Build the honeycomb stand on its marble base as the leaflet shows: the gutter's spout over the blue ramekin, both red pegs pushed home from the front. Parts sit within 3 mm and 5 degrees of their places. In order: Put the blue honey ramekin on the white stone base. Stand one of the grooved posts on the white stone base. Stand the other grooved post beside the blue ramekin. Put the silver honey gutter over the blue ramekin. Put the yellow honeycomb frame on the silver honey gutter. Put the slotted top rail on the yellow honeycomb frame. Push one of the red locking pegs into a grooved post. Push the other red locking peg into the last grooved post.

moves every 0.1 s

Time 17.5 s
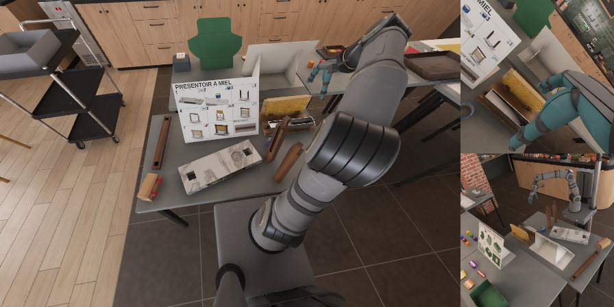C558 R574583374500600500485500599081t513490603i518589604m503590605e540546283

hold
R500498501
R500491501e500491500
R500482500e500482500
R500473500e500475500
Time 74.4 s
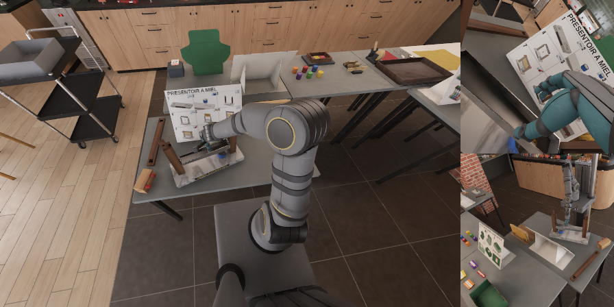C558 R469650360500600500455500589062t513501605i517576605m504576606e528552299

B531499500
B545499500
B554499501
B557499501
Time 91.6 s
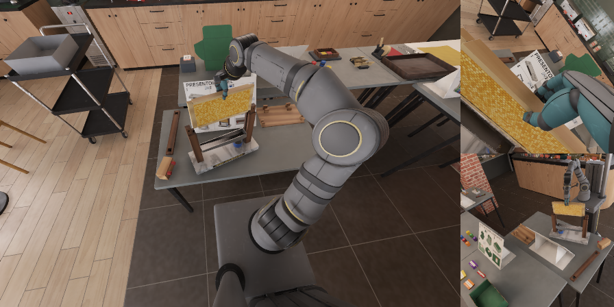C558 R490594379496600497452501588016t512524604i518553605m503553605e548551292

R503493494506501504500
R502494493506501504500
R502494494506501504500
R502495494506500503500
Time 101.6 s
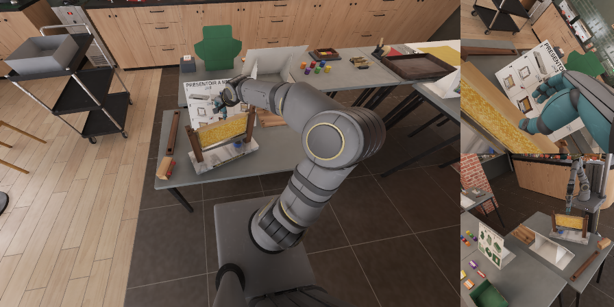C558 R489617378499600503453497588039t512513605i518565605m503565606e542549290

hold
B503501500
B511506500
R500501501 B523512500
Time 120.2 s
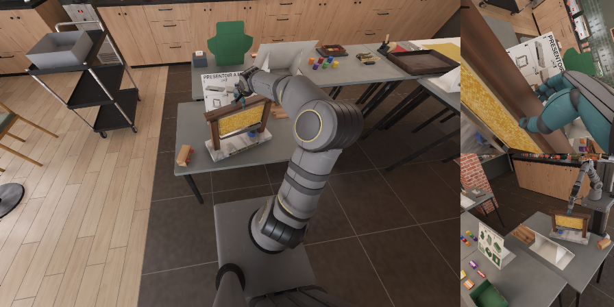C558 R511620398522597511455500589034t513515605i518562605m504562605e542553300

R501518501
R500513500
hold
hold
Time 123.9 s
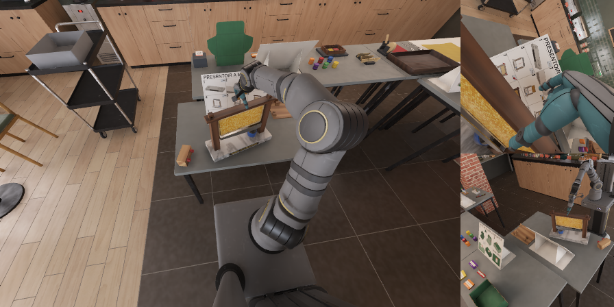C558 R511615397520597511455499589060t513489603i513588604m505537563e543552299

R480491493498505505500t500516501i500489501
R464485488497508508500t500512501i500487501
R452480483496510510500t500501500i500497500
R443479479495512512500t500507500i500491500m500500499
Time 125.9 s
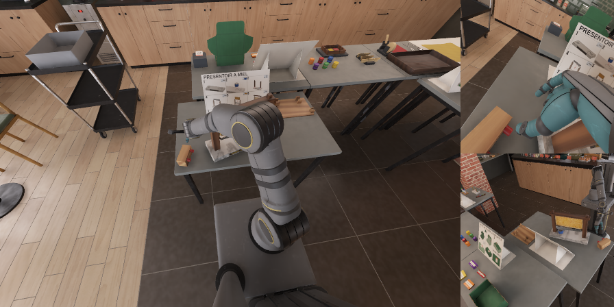C558 R447652373465594503508500600035t513506605i513573605m505537562e511561306

R501559500501505506500e480527519
R501554500501505506500
R501547499501504506500
R500533500e500523520
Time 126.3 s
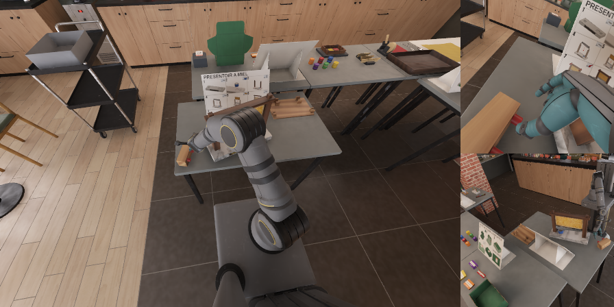C558 R447670373460591505513500599035t513506605i513573605m505537562e506570312

R500518500500502503500
hold
R501501500
hold
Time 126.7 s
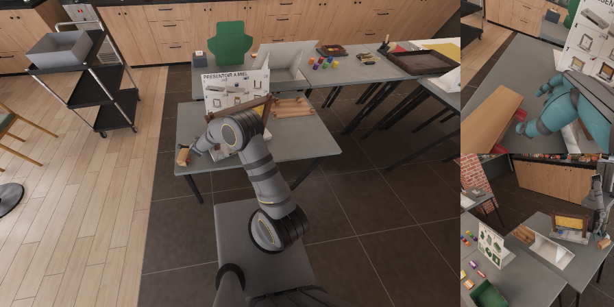C558 R447675373458590506515500599035t513506605i513573605m505537562e506573315

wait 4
R502499501
hold
hold
hold
R500501500
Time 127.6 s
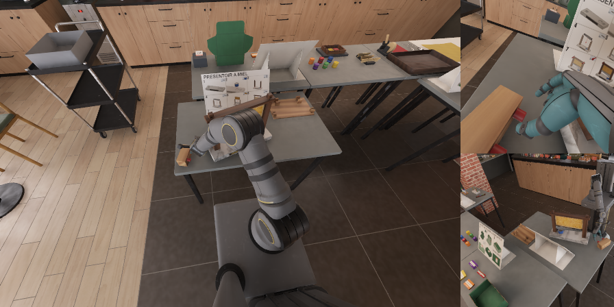C558 R447675373458590506515500599035t513506605i513573605m505537562e506573316

R497509500t500505500i500494500e500508507
R494517500501499499500t500511500i500489500e501517513
R492522500t500511500i500489500e502523517
R492522501t500502500i500497500e503523516
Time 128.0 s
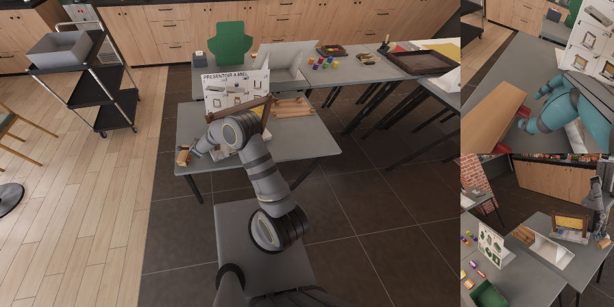C558 R445679373458591506514499599023t513514605i513564606m505537562e506577319

R494515501t500510498i501490498m500500498e502518512
Rt500502500i500498500m500499500
Rt500504499i500494499m500499500
Rt501510498i501489498m500500498
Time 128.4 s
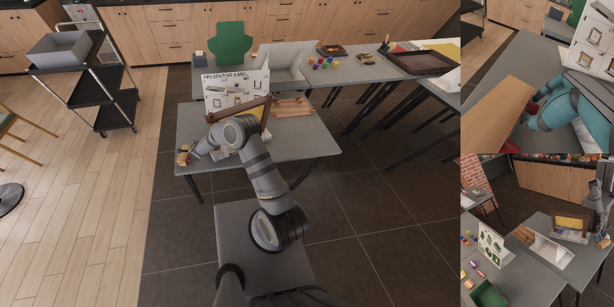C558 R443683373459591507514499599016t513519604i513559605m505536562e507582322

Rt500499500i500501500m500501501
Rm500501501
Rt499496501i499504501
Rt500504500i500495500m500500499
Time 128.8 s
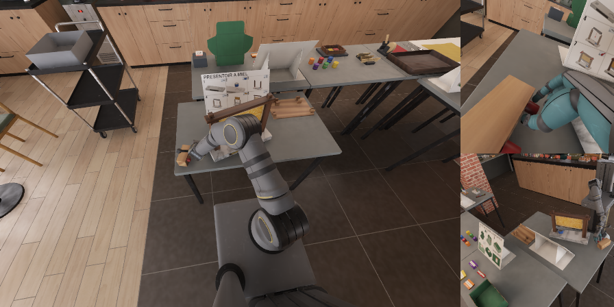C558 R443683373458591507514499599015t513520604i513558605m505537562e507582322

Rt500502500i500499500m500499500
Rt500505500i500496500m500500501
Rt500504500i500497500m500500501
hold
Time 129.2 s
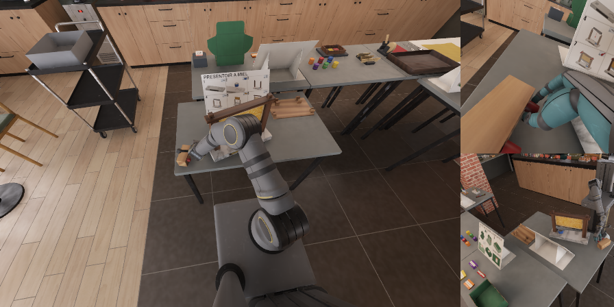C558 R443683373458591507514499599009t513524604i513554605m505536563e507582322

Rt500503500i500496500
Rt500501500i500499500
Rt500506498i501494498m500500498
Rt501511496i502490496m500500497
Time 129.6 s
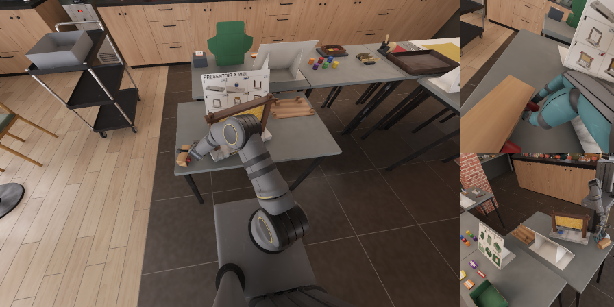C558 R443683373458591507514499599007t513525604i513553605m505537562e507582322

R505500500t501512496i502488496
R512500499t501512496m500500497e513499505
R519500498m500500497e521499509
R523499497e527499510
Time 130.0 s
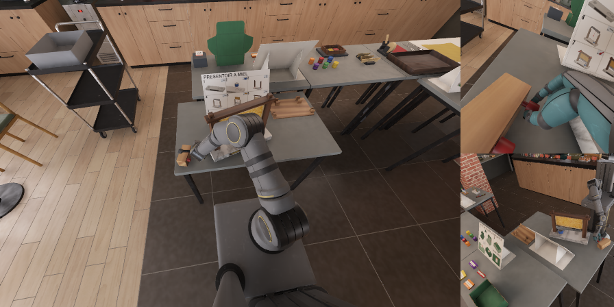C558 R446683373459591507514499599005t513527604i514552605m505537559e510581323

R523499497m500500497e528500510
R523499497e526499508
R522497495499501501500
R521494493500503500500t501511497i501488496m500500498
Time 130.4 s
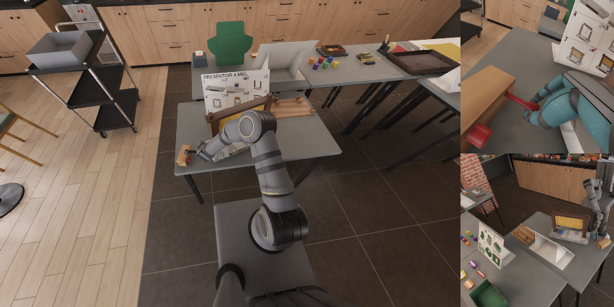C558 R454683372458591507514499599005t513527604i514552605m505537556e518581326

R518483486500506500500
R515470478500511500500
R512456470499516500500i502489496m500501498
R511447465499519500500
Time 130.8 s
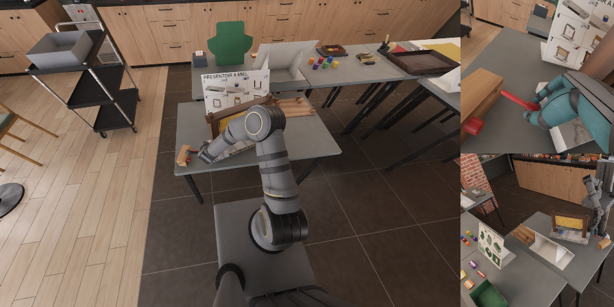C558 R459675366459590511524499597005t513526604i513551605m506537554e521573321

R512442463499521500500
R514440464499522500500
R517438469499523499500
R520437475499523499500
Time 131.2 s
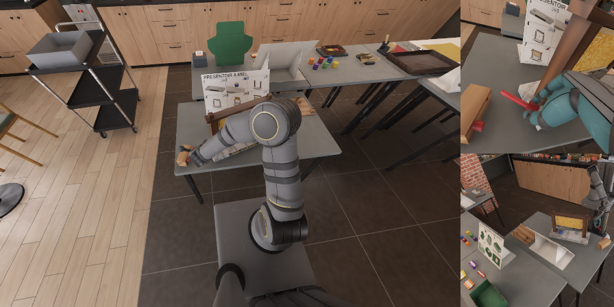C558 R463656355462590520547500588006t513526604i513551605m506538553e522558307

R523436483499524499500
R526436490499524500500
R529437498499524500500
R532438506499523500500
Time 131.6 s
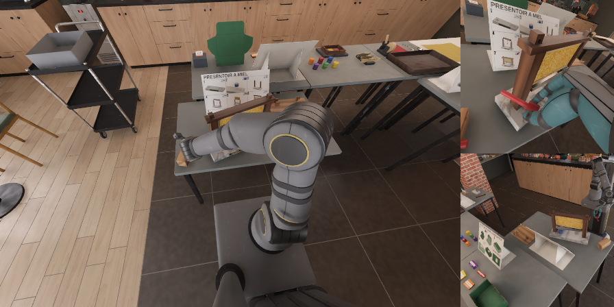C558 R471635352469590529569500573006t513526604i513551605m506538553e526548288

R533439512499522500500
R534439516499522500500
R531456516499520500500
R527486514499517500500
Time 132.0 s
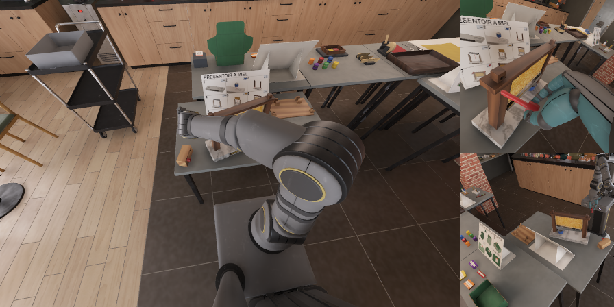C558 R482616356477591536584500554006t513526604i513551605m506538553e527545276

R517512513499511500500
R507524514500507500500
R500522513
hold
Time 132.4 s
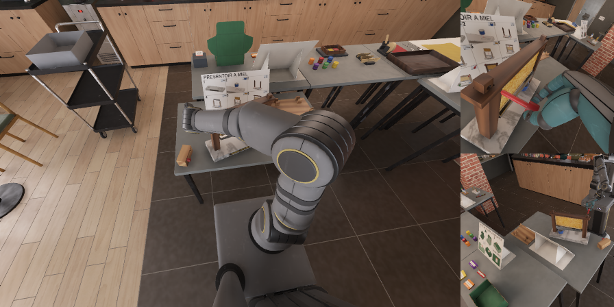C558 R486621361481591537589501545006t513526604i513551605m506538553e528546284

R499506504
hold
hold
hold
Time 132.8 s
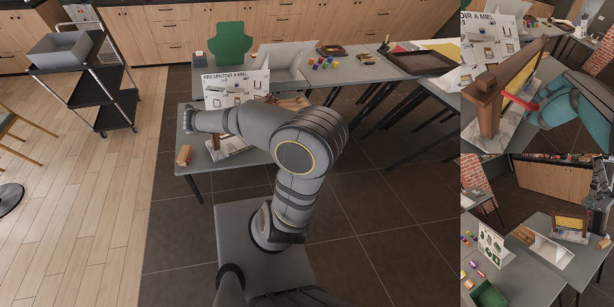C558 R486622361481591538590501545006t513526604i513551605m506538553e528547286

R498499504499501499500
R497499507497502498500
R496500509
R496500510
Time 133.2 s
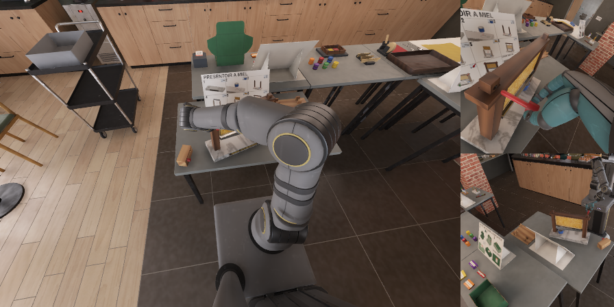C558 R485622363483592536590500543006t513526604i513551605m506538553e527548289

R496500510
R496499510
R496500510
R496500509
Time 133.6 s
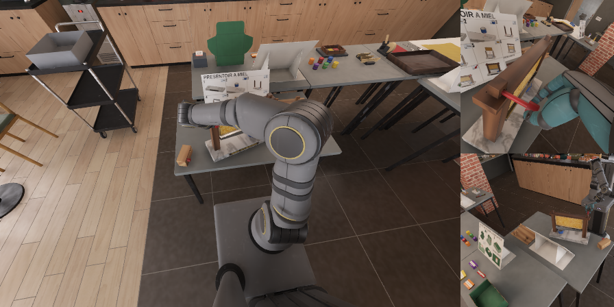C558 R483622366483592535590500543006t513526604i513551605m506538553e527550293

R498500507
Re502503506
hold
hold
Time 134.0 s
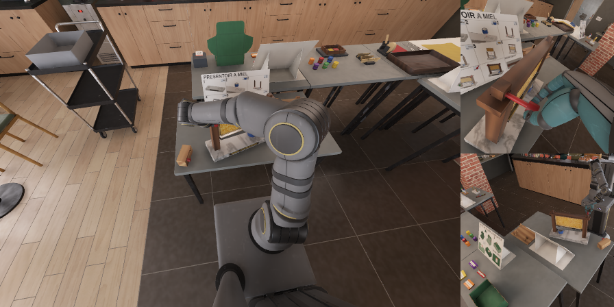C558 R483622368483592535590500543006t513526604i513551605m506538553e527550296

hold
hold
R497499507
R494499513
R491499518
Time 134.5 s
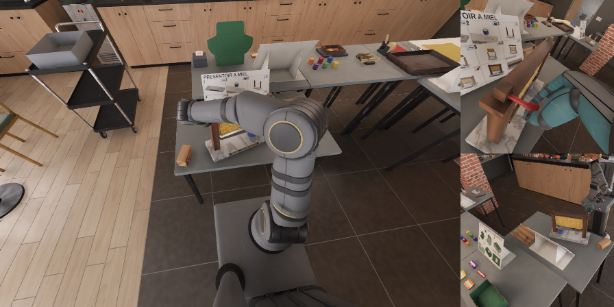C558 R482622369483592535590500543006t513526604i513551605m506538553e527551297

R492500518
R495500513
hold
hold
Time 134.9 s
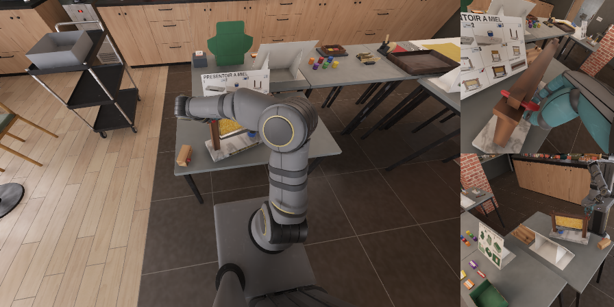C558 R479622374483592535590500543006t513526604i513551605m506538553e526554302

hold
Rt501509498i501492498
Rt500503499i500497499
R501499500t500499500i500501500
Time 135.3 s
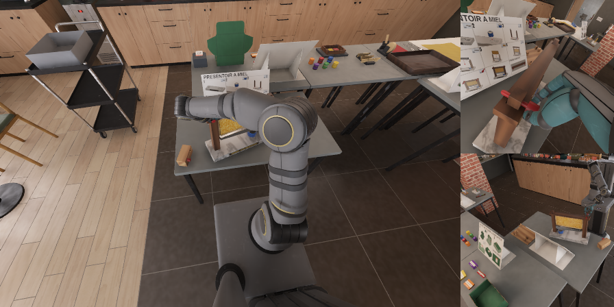C558 R479622374483592535590500543006t513526604i513552605m506538553e525554302

Ri500501500
Rt500498500i500502500
Rt500498500i500502500
Rt500494500i500506500m500500501
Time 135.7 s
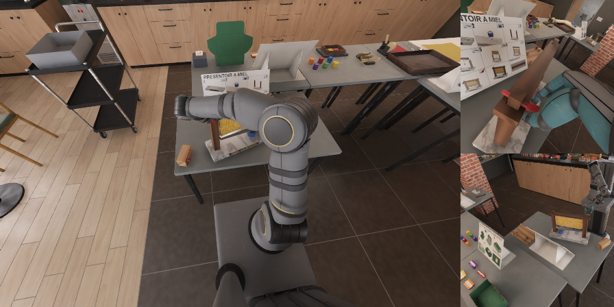C558 R479622374483592535590500543010t513523604i513554605m506538553e526554302

R501498500t500492500i500509500m500499504
R503487496m500498506
R503474493500499500500t500495500m500499506
R500463490500494500500i500502500m500500505
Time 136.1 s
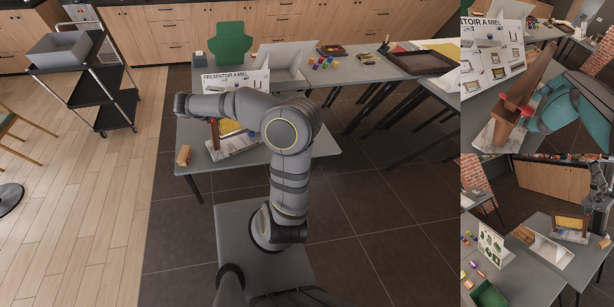C558 R480617372483592536590500544021t513516604i513562605m506536559e526552299

R493460491500488500500m500501504
R482471490501483500500
R471487489501479500500
R465502487501477501500
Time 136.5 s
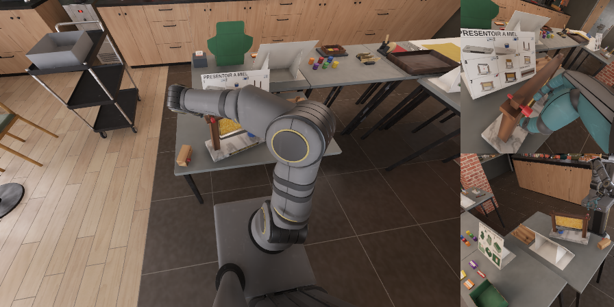C558 R473609369477592532580499560022t513515604i513563605m506537562e527549292

R462512487500476501500
R462525487500476501500e499503507
R462536487500476501500e498506515
R464548488501477501500
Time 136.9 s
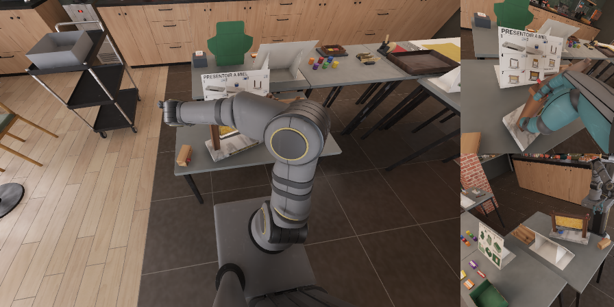C558 R460617364468591525561500579022t513515604i513563605m506537562e526550293

R467555489501479501500
R470560490500481501500
R473563491500482501500
R477564493500482501500e486523532
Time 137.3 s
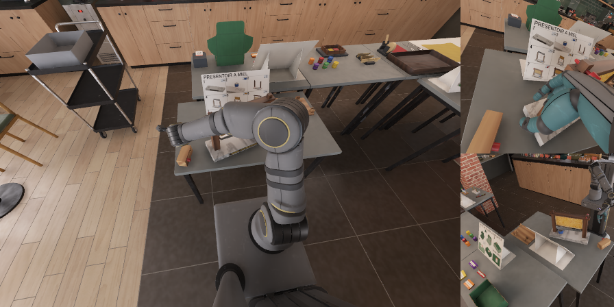C558 R450637360463591518542499591022t513515604i513563605m506537562e523554302

R482564494500483501500e486526532
R487561496500485501500e487527530
R491559497500487501500e487528528
R495558499500488501500e489530527
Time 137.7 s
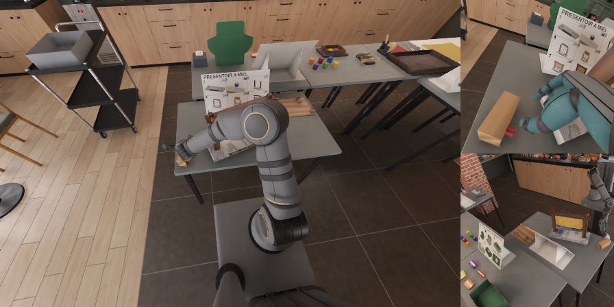C558 R445657359460591511526500596022t513515604i513563605m506537562e518563312

R498556500500489501500
R500551500500490501500
R501542500500492501500
R501527500500494501500
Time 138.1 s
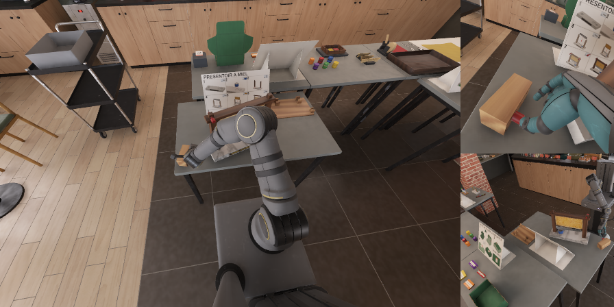C558 R445673358459591507516500599022t513515604i513563605m506537562e515573320

hold
hold
hold
hold
R497508501501501500500t500503500i500498500
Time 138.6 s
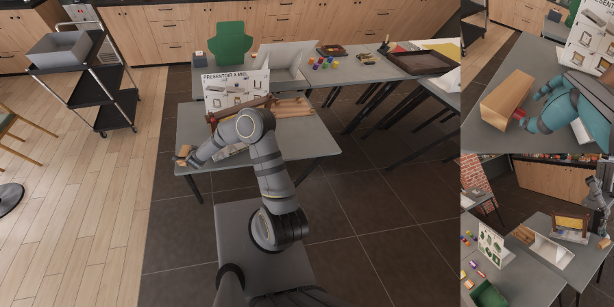C558 R445675358458591506514500599022t513515604i513563605m506537562e515575321

R494516501
R491522501t500507499i500494499m500500499
R491522501t500501500i500501500m500499500
R493515501t500505500i500496500
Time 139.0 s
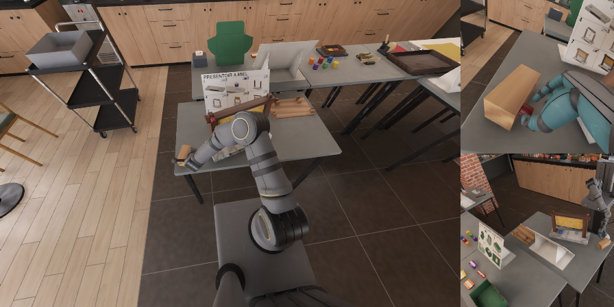C558 R442681359458591507514499599016t513520604i513559604m506537562e512581323

R497508501t500499501i500501501m500500501
Rt500503500i500496500
Rt500498500i500501500
hold
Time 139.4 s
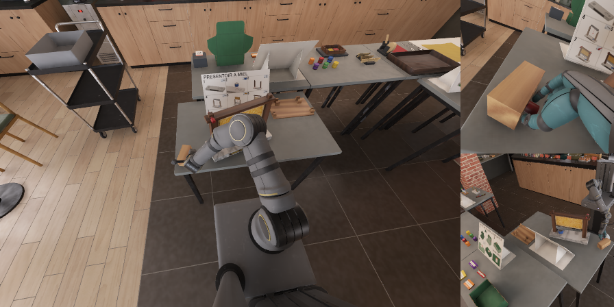C558 R441683359458591507515499599015t513520604i513559605m506537562e511583324

hold
Rt500504500i500496500
Ri500496500
hold
Rt500504500i500496500
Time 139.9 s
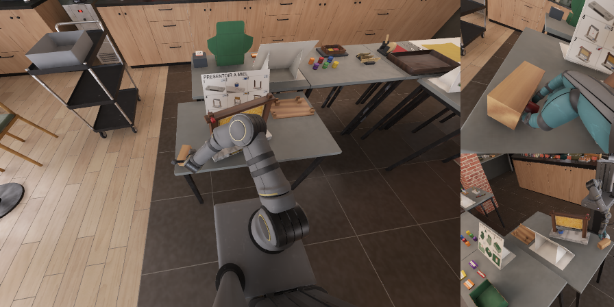C558 R441683359458591507515499599011t513523604i513556605m506537563e511583324

Rt500503500
Rt500503500i500496500
Rt500504500i500496500
Rt500501500i500499500
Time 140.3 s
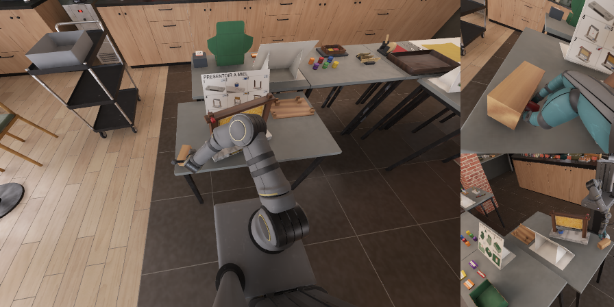C558 R441683359458591507514499599007t513525604i513553605m506537563e511583324

Rt500505498i500495498m500500499
Rt501510497i502490497m500500497
Rt501513496i502488496
Rm500500497
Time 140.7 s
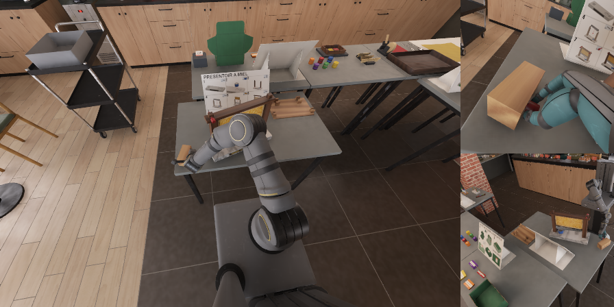C558 R441683359458591507515499599005t513526604i513552605m506537560e511583324

R505500500t501513496i501488496m500500497
R512500499e513501505
R518499498i502488496m500500497e521502508
R522499497e526503510
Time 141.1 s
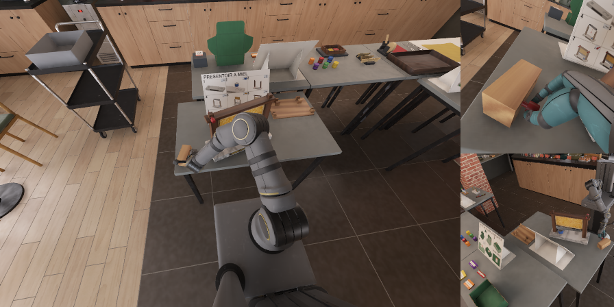C558 R444683358458591507515499599005t513527604i513552605m506537557e514583325

R523499497e528504510
R524500497m500500498e529506510
R522497497e527503507
R520492497500501500500e524498503
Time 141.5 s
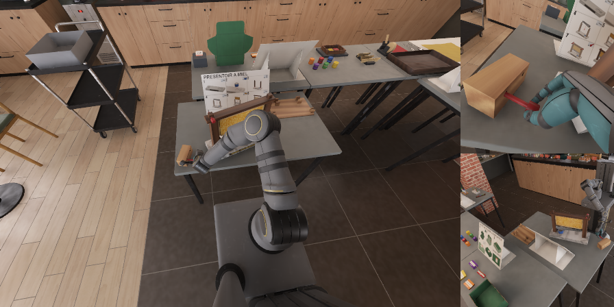C558 R451683357458591507515499599005t513527604i513552605m506537555e523584328

R521482498500505500500m500500498e525491499
R526470498499510500500e526482493
R536464499499516500500
R548464499500519500500
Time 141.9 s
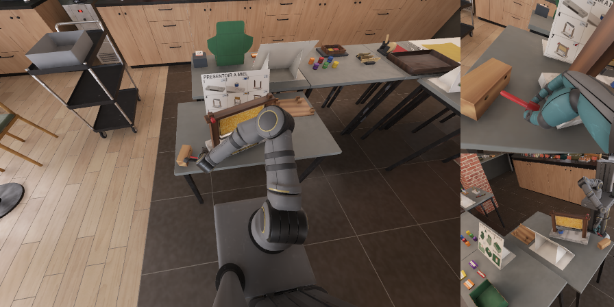C558 R459675357459591510524500597005t513527604i513552605m506537553e531579327

R557467498500522500500
R563470498500523500500
R565471498499524500500
R565471499499524500500
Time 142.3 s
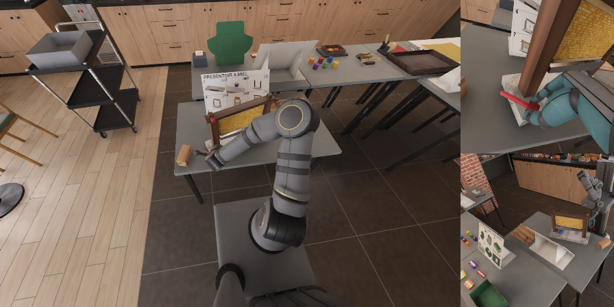C558 R478665357462590520547500588005t513527604i513552605m506537553e541567318

R565471500499524500500
R564470502500523499500e518466453
R564470506500521499500e514469450
R563469511500520499500
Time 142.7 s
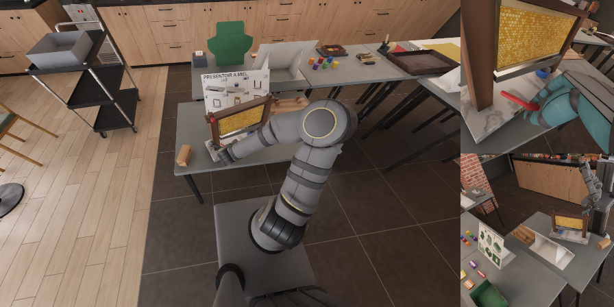C558 R499655358469590529568500574005t513527604i513552605m506537553e547556303

R562469516499518500500
R559469521499516500500
R557470527500513500500
R555470532500511500500
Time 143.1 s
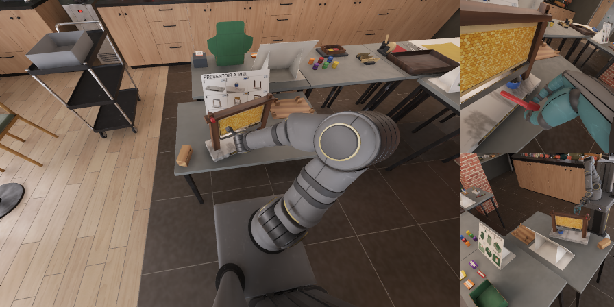C558 R519645364474591534580501560005t513527604i513552605m506537553e547549288

R553470536500508500500
R551469539500507500500
R550469541500506499500
R550470541500506499500
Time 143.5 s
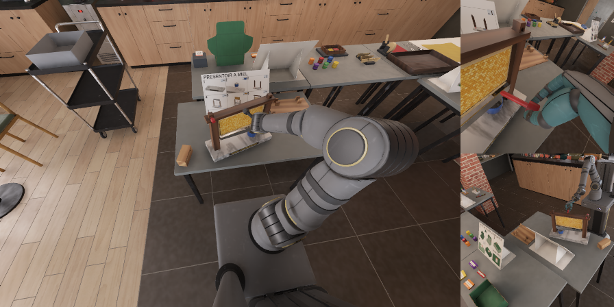C558 R536635377477591536585501552005t513527604i513552605m506537553e550549285

R550471541500506499500
R550471541500506500500e527515514
R543474538501506500500e525516517
R530480535
